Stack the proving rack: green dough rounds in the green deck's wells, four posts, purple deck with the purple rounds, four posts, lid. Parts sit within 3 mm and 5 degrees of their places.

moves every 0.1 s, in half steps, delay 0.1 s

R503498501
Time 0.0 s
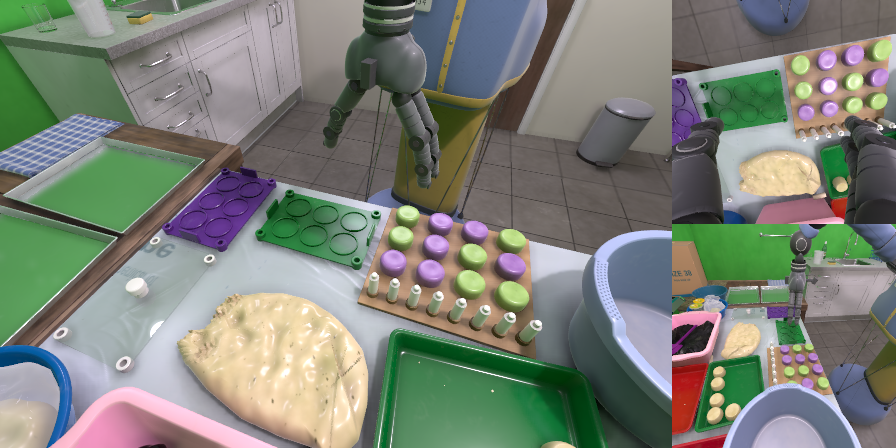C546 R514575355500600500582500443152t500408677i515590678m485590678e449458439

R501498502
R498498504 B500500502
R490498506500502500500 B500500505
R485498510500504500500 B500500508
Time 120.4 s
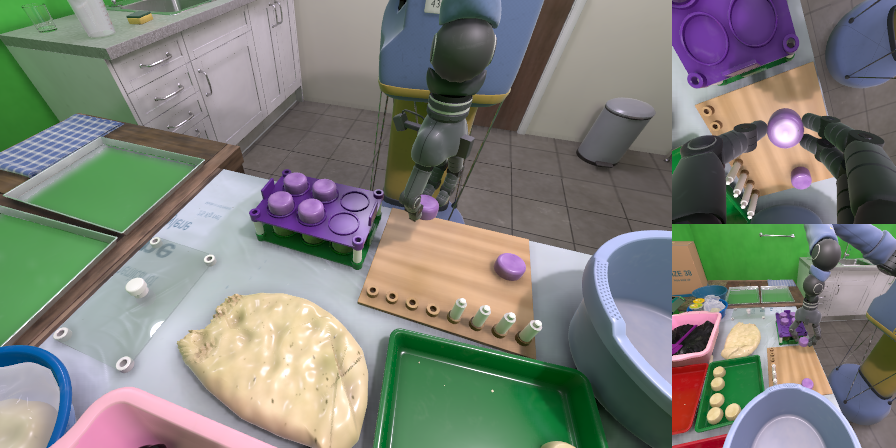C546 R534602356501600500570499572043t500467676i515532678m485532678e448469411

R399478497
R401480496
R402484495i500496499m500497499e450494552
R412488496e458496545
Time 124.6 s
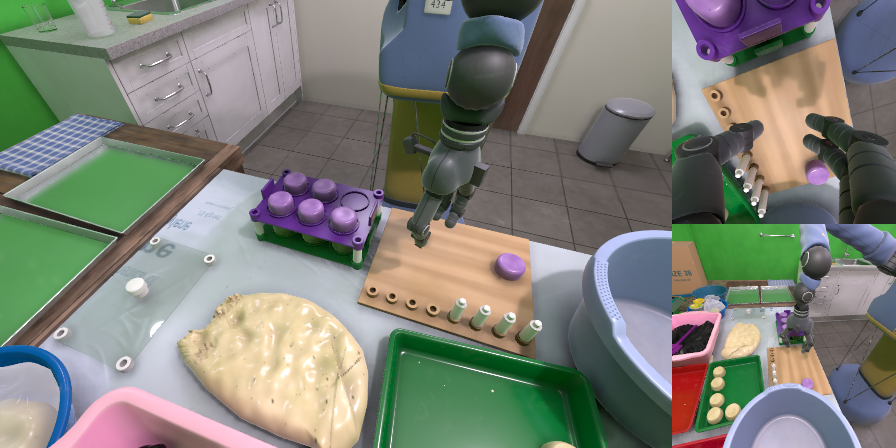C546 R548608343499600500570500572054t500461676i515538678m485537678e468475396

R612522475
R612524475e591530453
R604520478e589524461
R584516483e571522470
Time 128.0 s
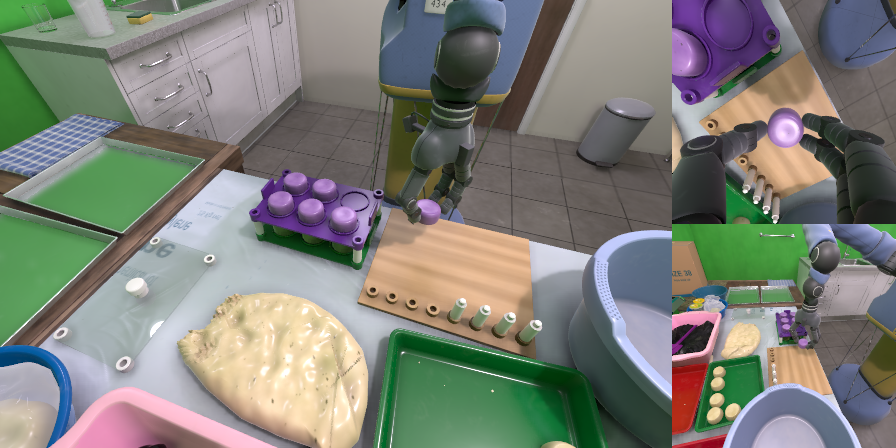C546 R536603357500600499586500551043t500467676i515532678m485532678e447473410

R410468544501518502500e421488573
R413470545501516502500e426490574
R416480543501512502500m500497500e431496571
R426492537501510502500e441504560
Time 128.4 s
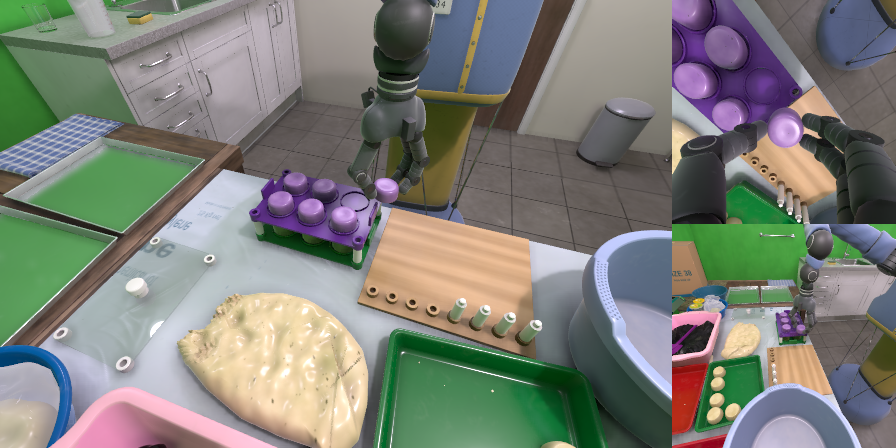C546 R519598365500600499591500541042t500467676i515532678m485532678e434470422

R449508525501508502500
R473518514t500503500
R494514506501502502500i500497500
hold
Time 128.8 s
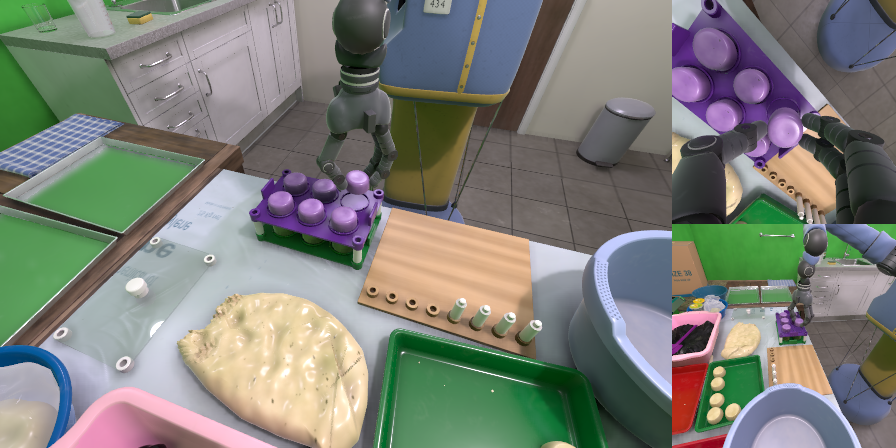C546 R507599371500600500593500536042t500467676i515532678m485531678e426472430

hold
Rt500504499i500496499m500497499
R501500502
R500518500
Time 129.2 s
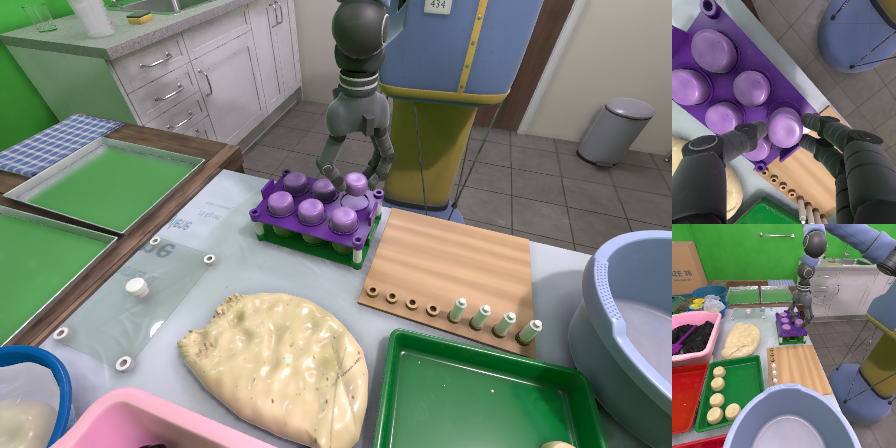C546 R507600371500600500593500536041t500467677i515531678m485531678e426473430

R502536499
R502540499
R501530502
R501514502
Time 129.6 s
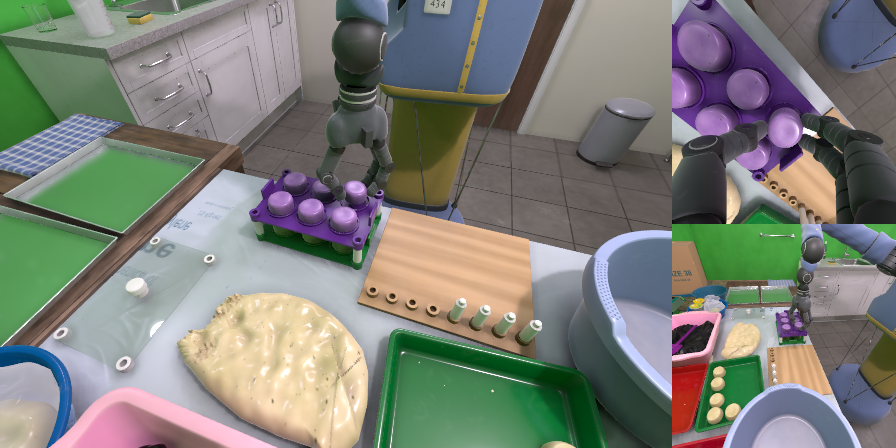C546 R507607371500600500593500536041t500468676i515531678m485530678e425477427

hold
hold
hold
Ri500497500m500499500
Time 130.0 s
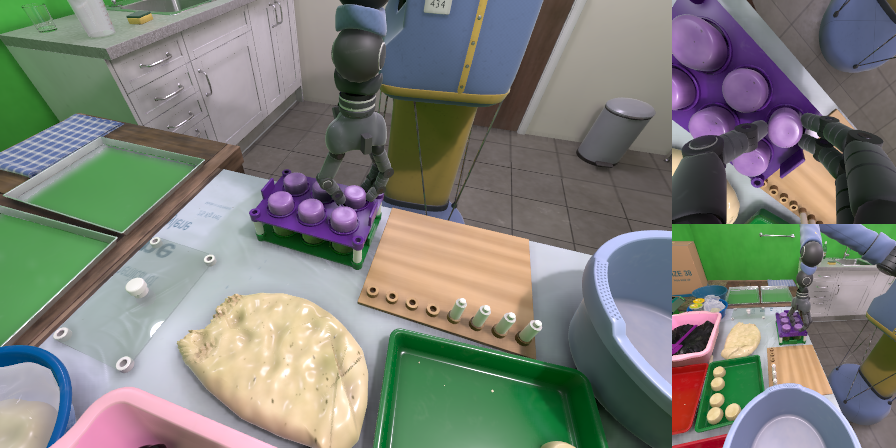C546 R507608371500600500593500536040t500468676i515531678m485530678e425478427

R503496501t500501500i500499500
Rt500499500i500501500m500501500
Rt500497500i500502500m500502500
Rt500496500i500504500m500504500
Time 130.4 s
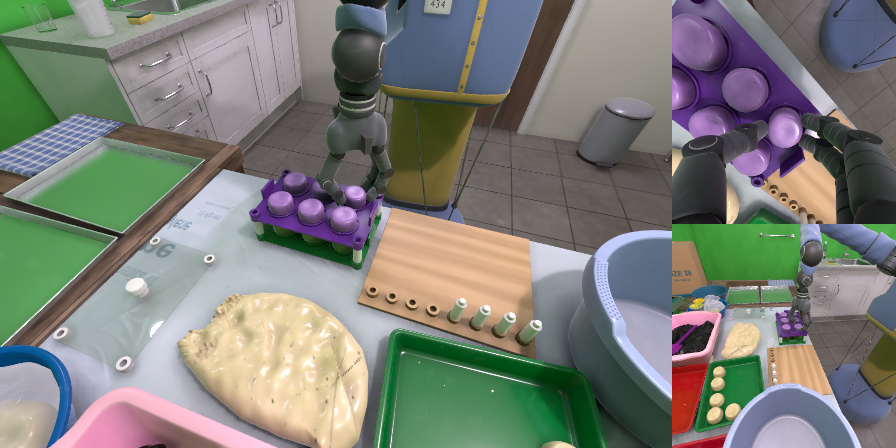C546 R507608371500600500593500536042t500467677i515532678m485531678e425478427

Rt500496500i500505500m500505500
Rt500496500m500505500
hold
R502494503m500502500e498496504
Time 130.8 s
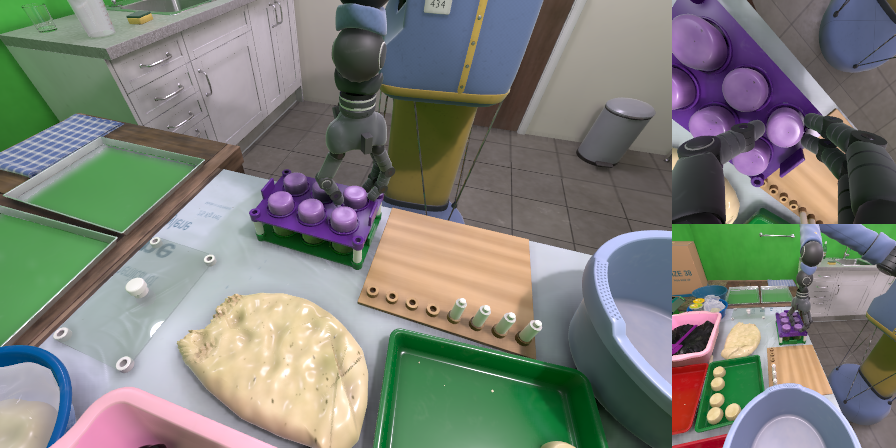C546 R507608371500600500593500536052t500462677i515537678m485536678e425478427

R502480503e498488508
R504466500e497484511
R513458487500496500500e507482503
R523462469500492500500t500504500i500496500m500496500e519482488
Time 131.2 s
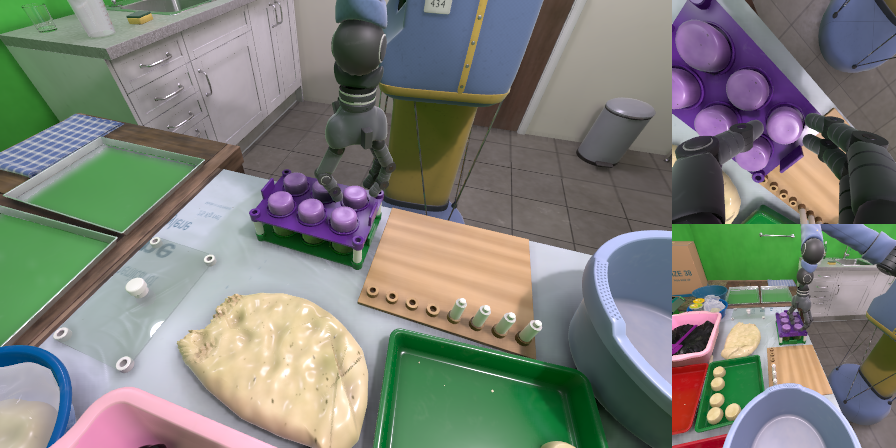C546 R507603371500600500593500536053t500461677i515537678m485537678e426474428

R539476445502484499500t500512500i500488500m500488500e539488464
R552494428502476499500t500512500i500488500e552500444
R559506416501470497500t500512500i500488500m500488500e563506435
R561510412501466497500t500501500i500499500m500499500
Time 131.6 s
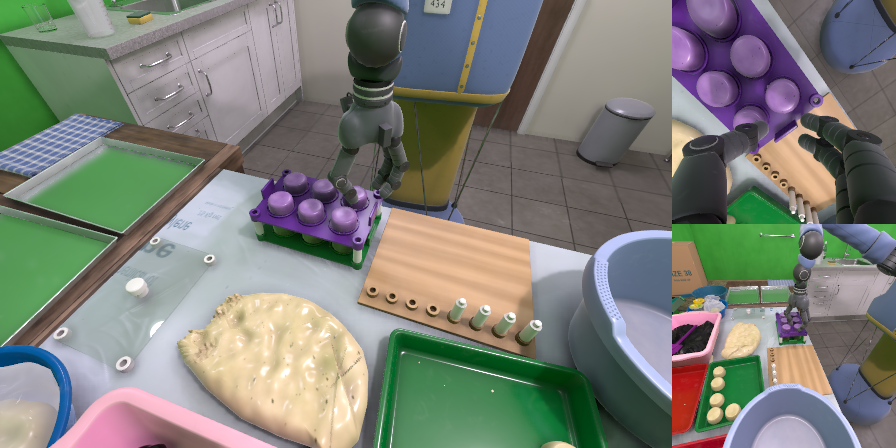C546 R515600358501600501588499548033t500472677i515527678m485527678e437472418

R562512414501464497500t500508498i500494499m500494499
R560514415501462497500t500503500i500496500m500497500
R560512415501462497500t500504500i500495500m500495500e577512438
R560512415501462497500t500502501i500496500m500496500e582510442
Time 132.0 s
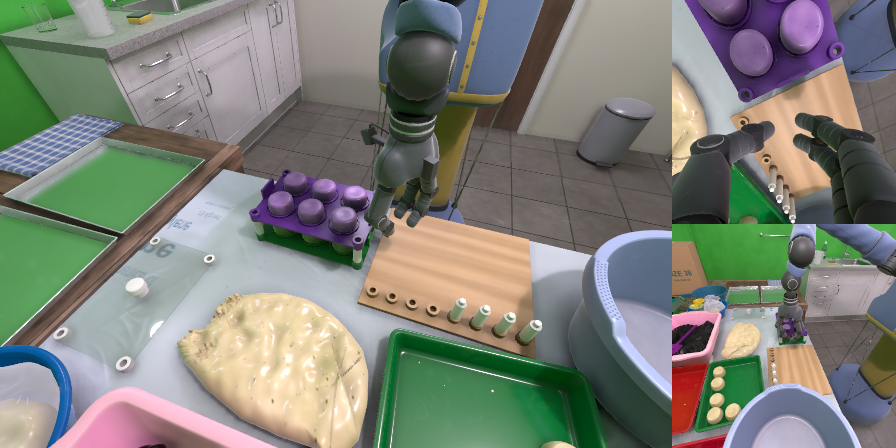C546 R526603342502600503574496567022t500478676i515522678m485522678e449474407

R561514412499464498500t500509497i500493498m500493498e589512442
R559514414499466498500t500502500i500499500m500498500
R558510419499470498500t500507497i500494498m500495498
R552510425500474500500t500497502i500502501m500502501
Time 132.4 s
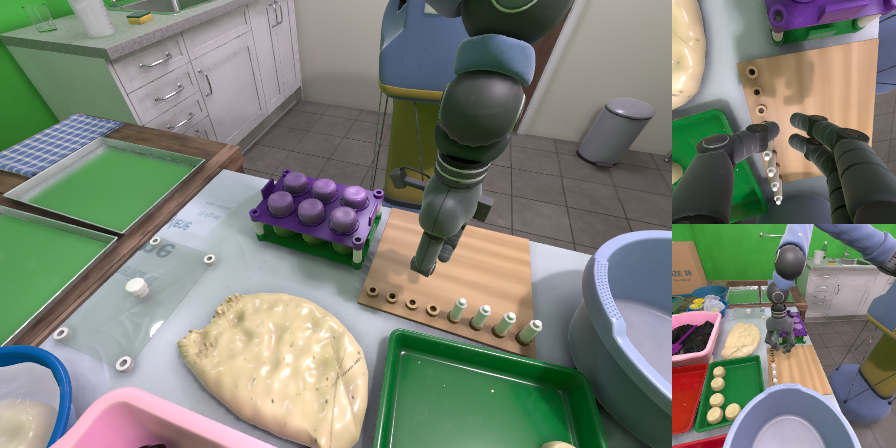C546 R540606322503600506552493585012t500483675i515517677m485517677e472477393

R541510441500482500500
R529506460499488498500
R514500482
Rt500499500
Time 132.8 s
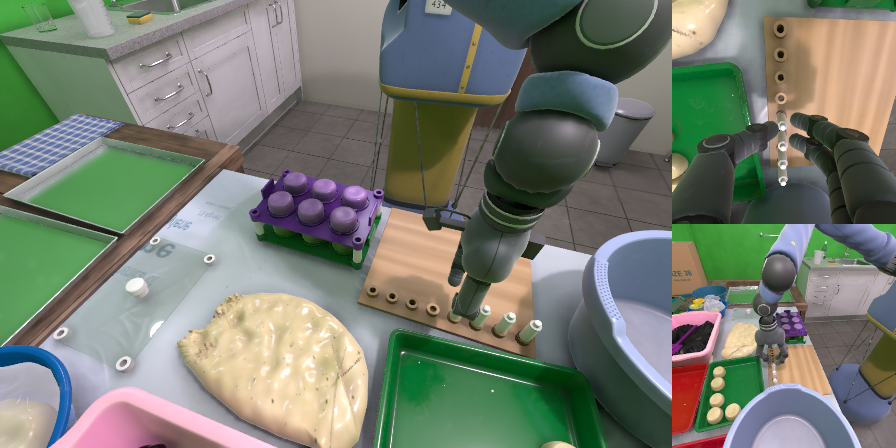C546 R547609311503600507541492591015t500481677i515518678m485518678e483479388

hold
hold
R504518502
R503538501
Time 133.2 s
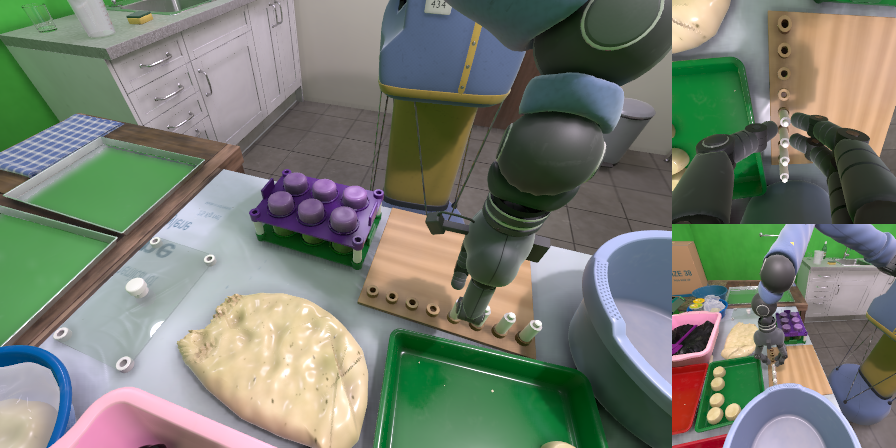C546 R547609310504600506541493591016t500480677i515518678m485518678e483480387

R503546501
R501536502t500504500i500496500m500497500e511520488
R501520502t500505500i500495500m500496500e509512492
R504506502498500501500t500505500m500496500e504510495
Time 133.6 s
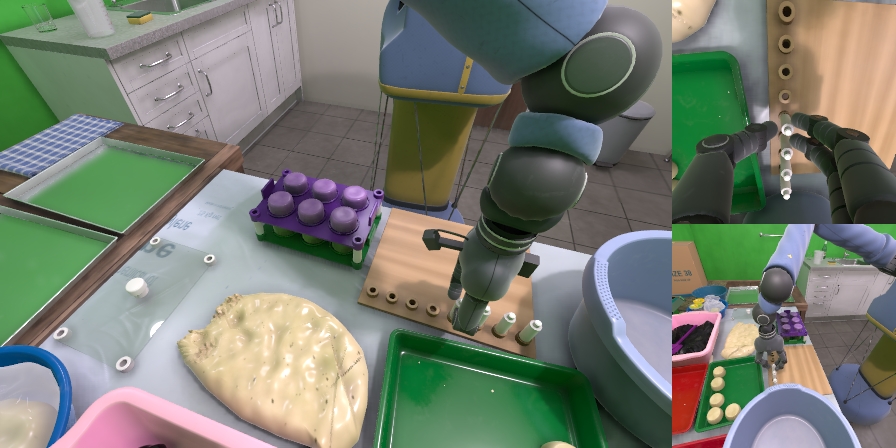C546 R547617310503600507541492591015t500481677i515518678m485518678e483484386

Rt500505500i500495500m500496500
Rt500502500i500495500m500496500
R501498502t500499500i500495500m500501500
Rt500503499i500499499m500499499
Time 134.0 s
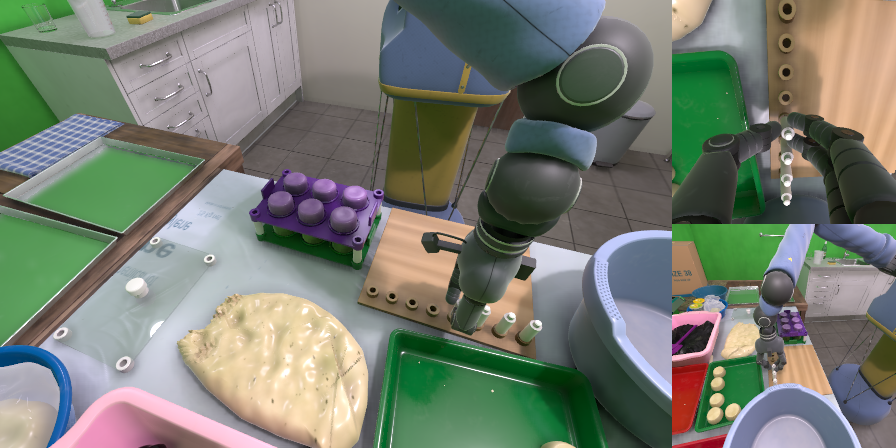C546 R547618310503600506541493591006t500485677i515513679m485514678e483484386

R503496501t500506498i500498499m500498499
R503480501t500505498
R502456503t500503499i500497499
R496426509
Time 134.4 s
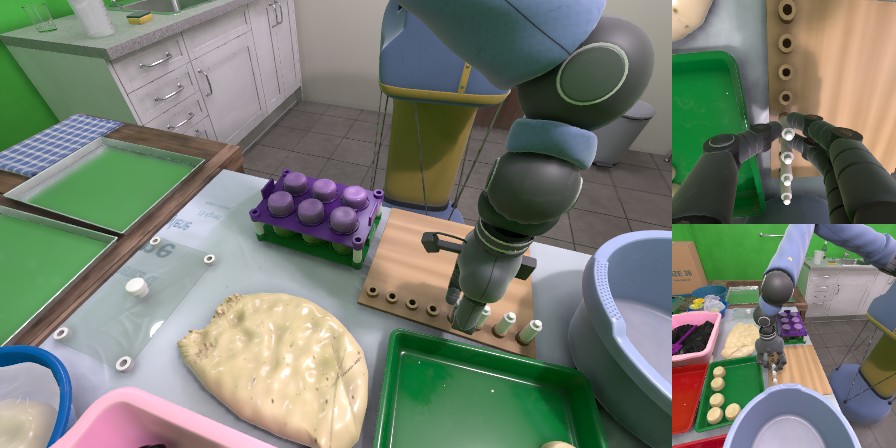C546 R547616310503600506541493591005t500486677i515513679m485515678e483482387

R489406516
R475408528m500497499
R463422542t500503499i500497498e461448539
R447450559t500504498i500496498e443458545
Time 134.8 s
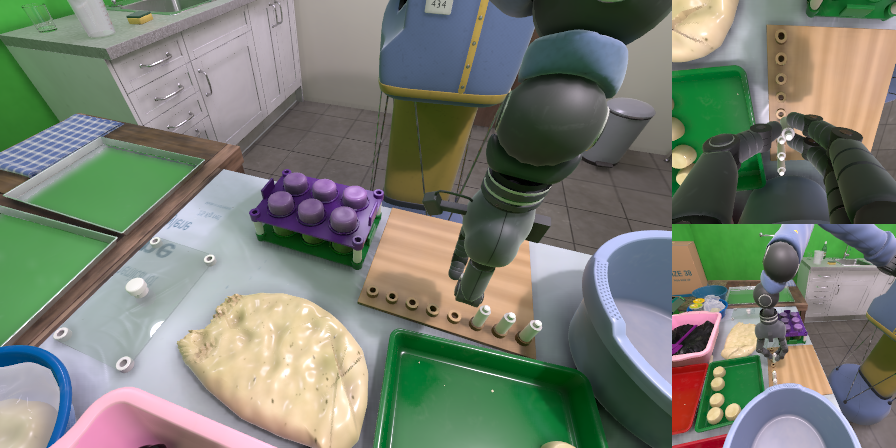C546 R545600313503600506541494591005t500486677i515512678m485514678e479473392

R436470571
R428486581i500497499m500497499
R426494582
R427498583
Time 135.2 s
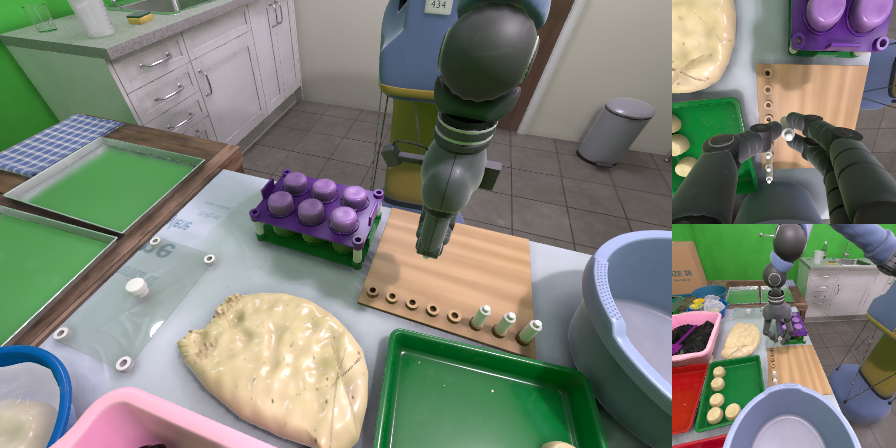C546 R530593329503600505541494591005t500486676i515512678m485514678e458465406

R425498584e421492559
R425498584e424490564
R424496583
R426498582
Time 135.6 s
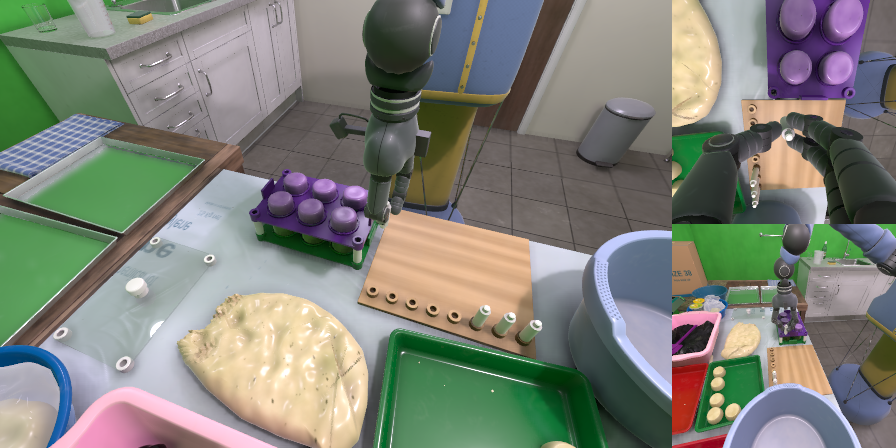C546 R516593344503600505541494591005t500486676i515512678m485514678e445463416

R424498583
R427498583e430500577
R426498582e435500578
R426496582e436504582
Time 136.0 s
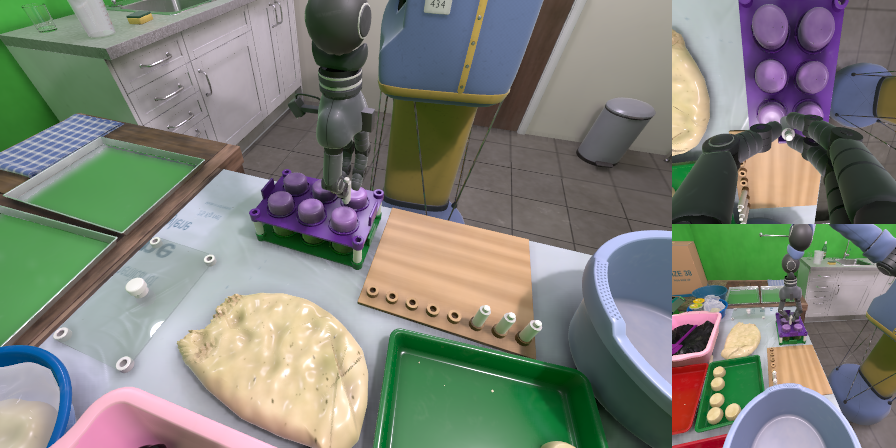C546 R500593361504600506541493591005t500486676i515512678m485514678e429464432

R426498582e435512585
R427498583e437514589
R424496583e441514594
R428498581
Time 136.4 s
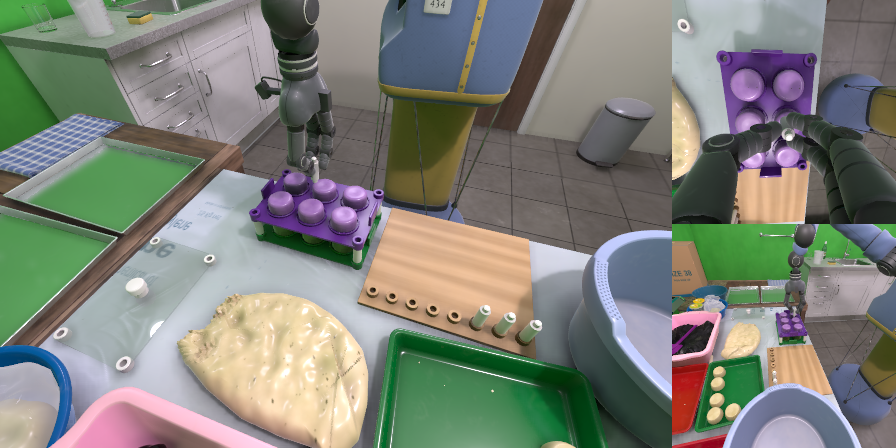C546 R482593381504600506541493591005t500486676i515512678m485514678e412465456

R433500575
R449506558
R468510536
R487508517
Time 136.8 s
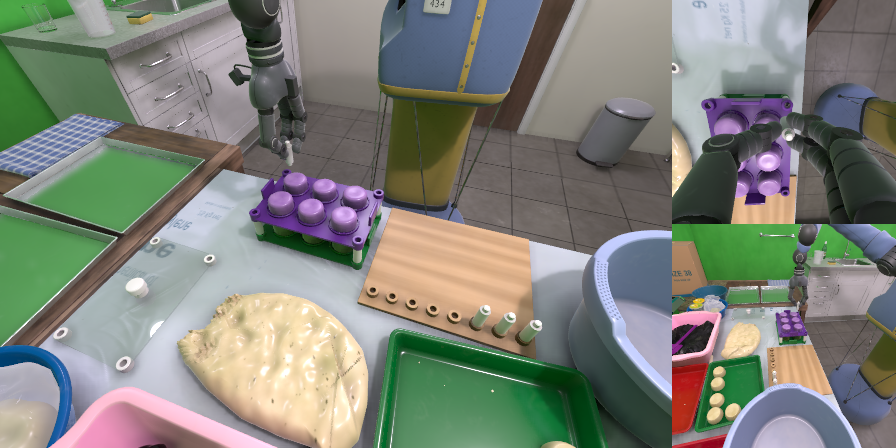C546 R469594394504600506541493591005t500486676i515512678m485514678e403471471

Rt500503499m500496498
hold
hold
R502512499
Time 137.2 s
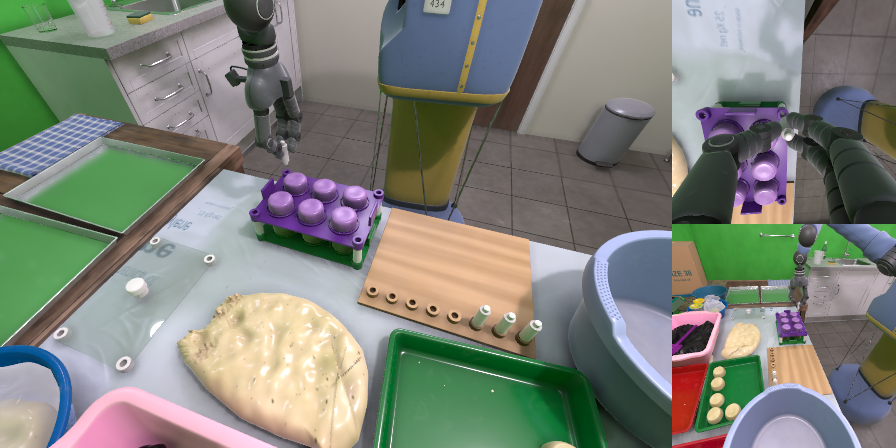C546 R468595395503600506541493591004t500486677i515512678m485514677e403471471

R500526500501500502500e499512487
R500528500e497514488
R503518501e495510496
R504512502e490522499
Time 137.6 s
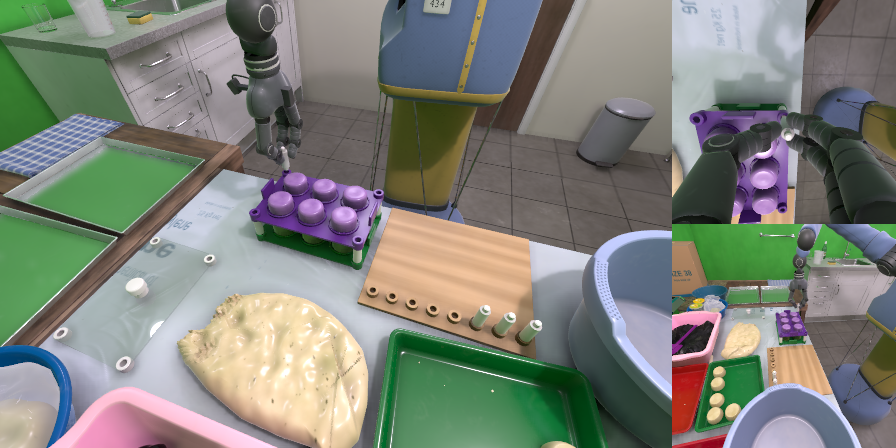C546 R467600395503600507541492591004t500486677i515512678m485514677e403473469

R502508503e488524503
R501504502e489518505
hold
hold
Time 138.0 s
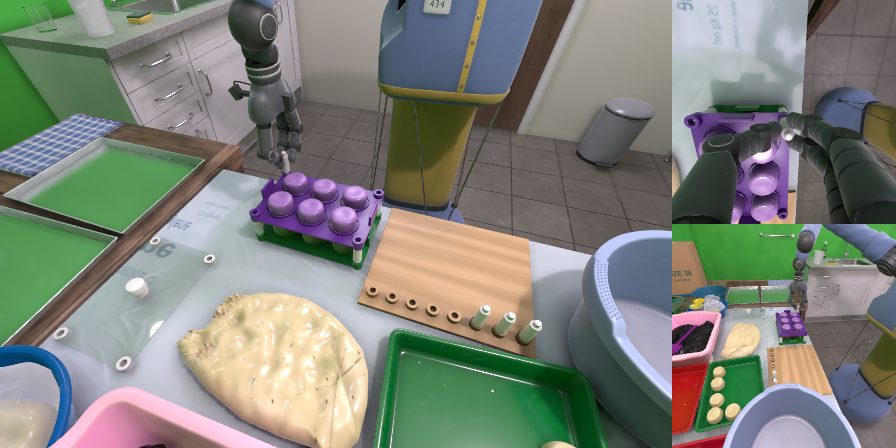C546 R467602395503600507541493591004t500486677i515512678m485514677e402475469

hold
Rt500502500i500499500m500498500
R503496501t500499500i500500501m500499500
Rt500498500i500502500m500502500
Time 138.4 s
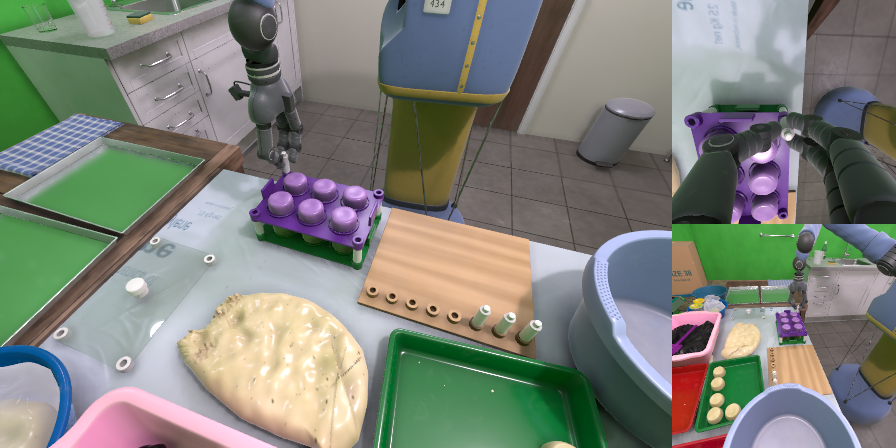C546 R467602395503600507541493591005t500485677i515512678m485514678e402475468

Rt500497500i500503500m500503500
Rt500496500i500504500m500504500
Ri500504500m500504500
Rt500497500i500503500m500502500
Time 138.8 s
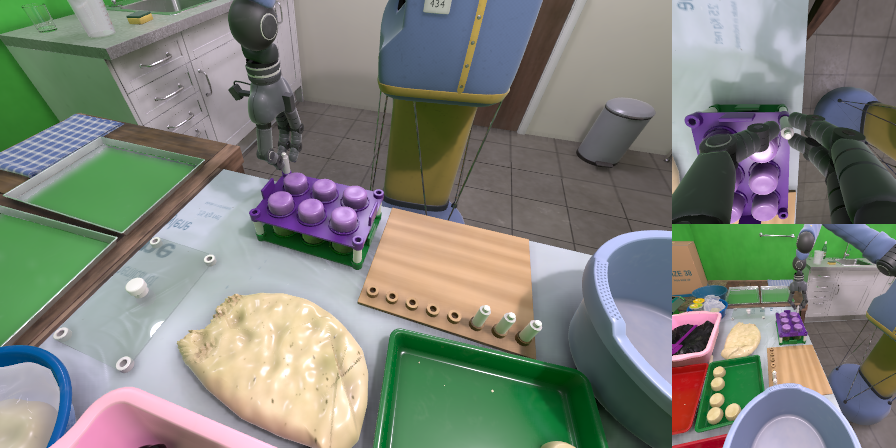C546 R467602395503600507541493591013t500481677i515516678m485518678e402475468

R501494502i500502500
R501478502i500502500
R504462500
R515456490
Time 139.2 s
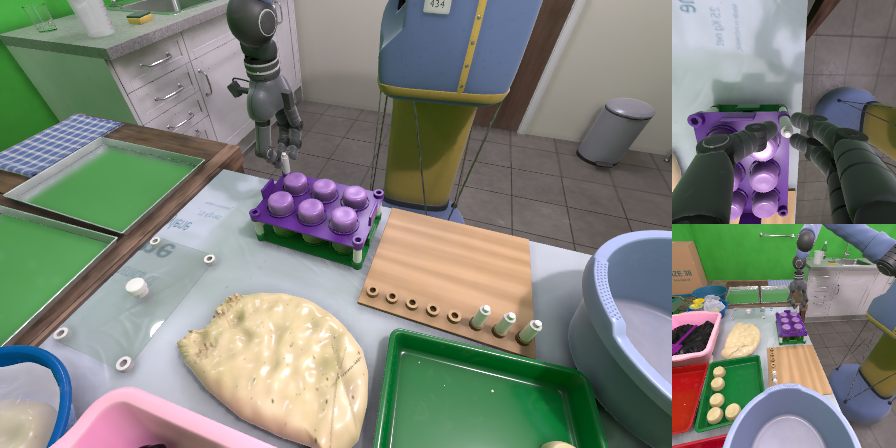C546 R467598395503600507541493591016t500480677i515518678m485519678e402474470

R528460478
R550478455500500500500e532478445
R567496434e545480418
R579506422e553488401
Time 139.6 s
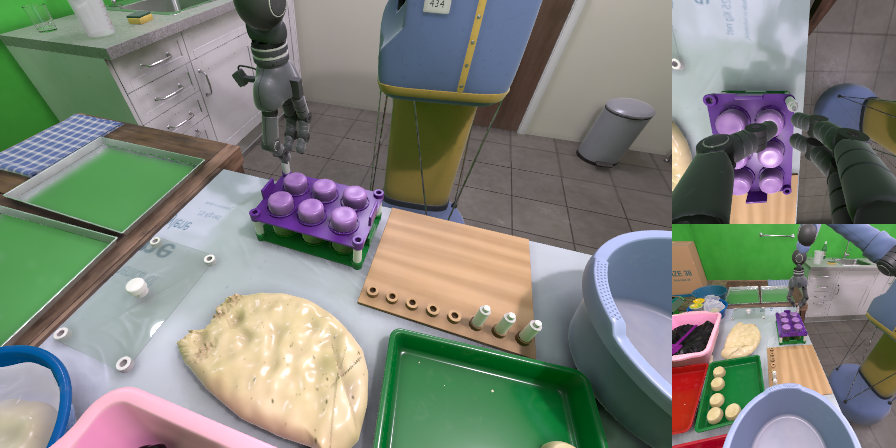C546 R476594386503600507541493591016t500480677i515519678m485519678e409468459

R581510421e555496402
R582512423e557500403
R582512423e559506406
R582510423e562508410
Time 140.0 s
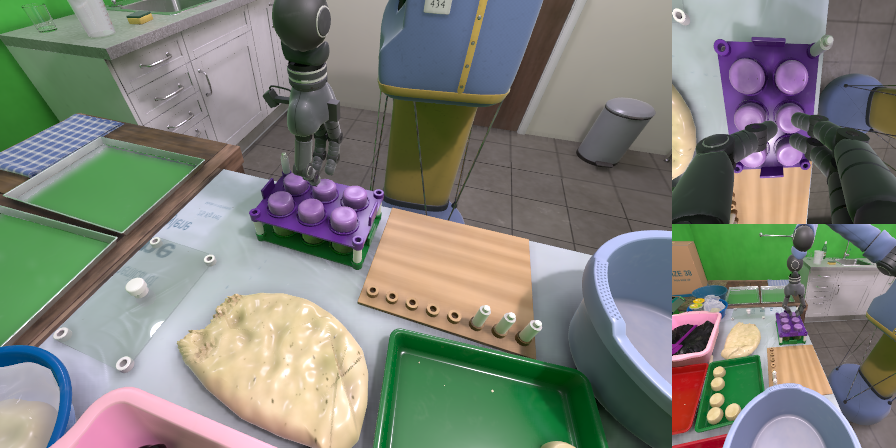C546 R493596370502600507541492591016t500480677i515519678m485519678e423467438

R583512422e564512413
R581512421e567512418
R581512421e570516419
R582512423e572518422
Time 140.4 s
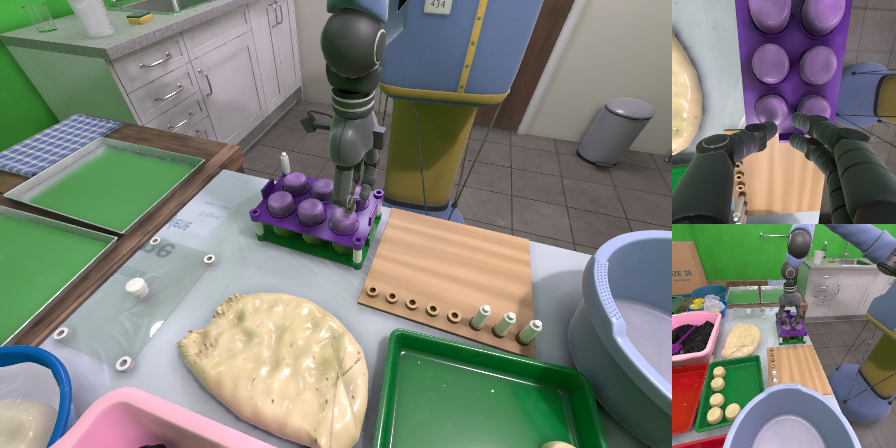C546 R508599355502600507541492591016t500480677i515519678m485519678e434468424

R582512423e572520427
R581512421e576522429
R582510420e580522431
R582512423e582526435
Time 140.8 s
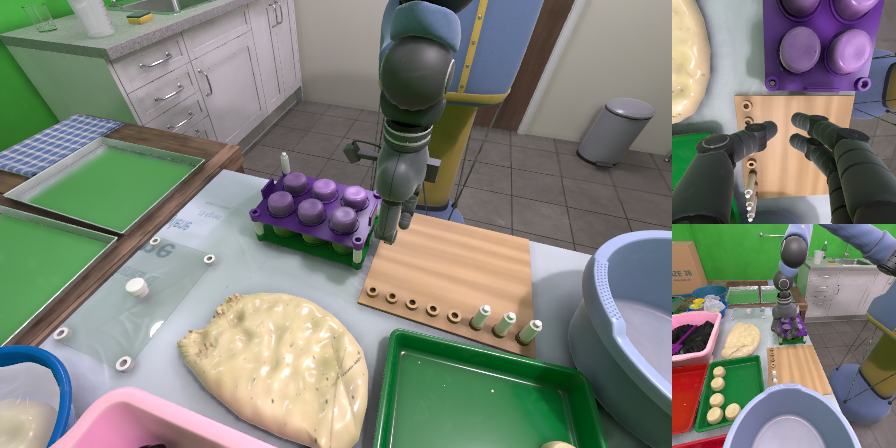C546 R524602338503600507541492591016t500480677i515519678m485519678e451471408

R581512421e587526439
R579512422e589528442
R581512421e594528443
R578512425
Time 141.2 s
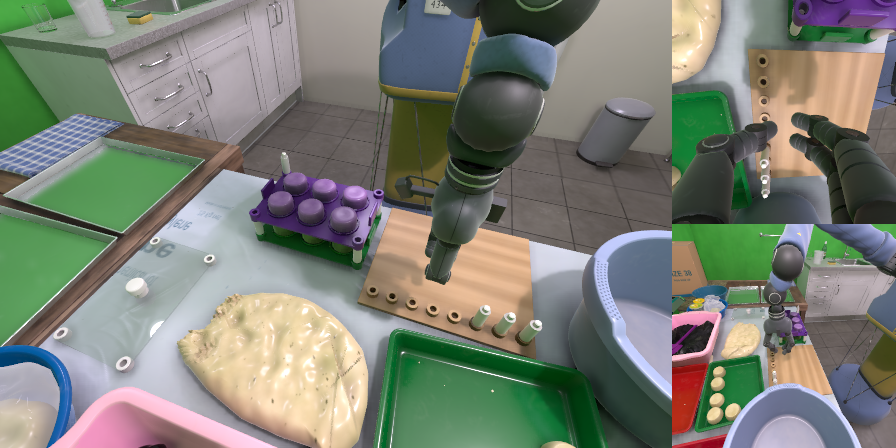C546 R541605322503600507541492591016t500480677i515519678m485519678e469475395

R574512430
R556508446
R541504463
R518500484
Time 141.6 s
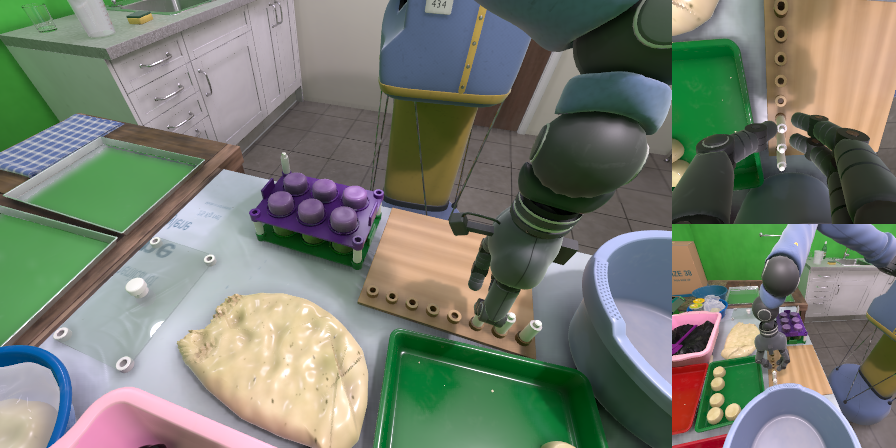C546 R555608308503600507541492591016t500480677i515519678m485519678e490481385

R507498496
hold
hold
R503520501
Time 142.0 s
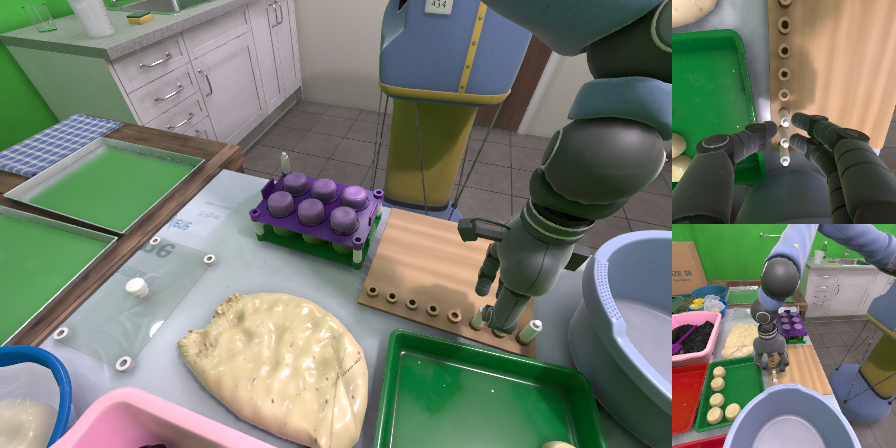C546 R556608307503600507541493591016t500480677i515519678m485519678e490482384

R503538501
R503546501
R501536502t500505500i500495500m500497501
R501522502t500506500i500494500m500496501
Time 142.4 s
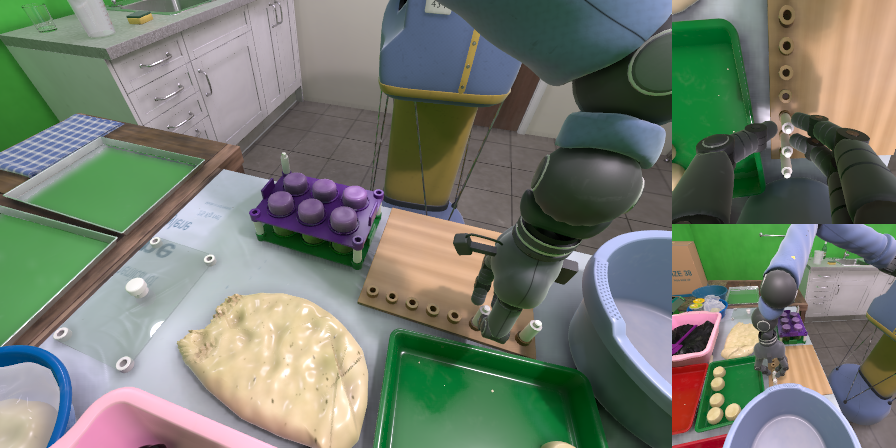C546 R556617307503600507541493591015t500481677i515518678m485518678e491487383

R501506502t500506500m500495500
Rt500506500i500494500m500494500
Rt500501500i500494500m500494500
Rt500503499i500498499m500498499
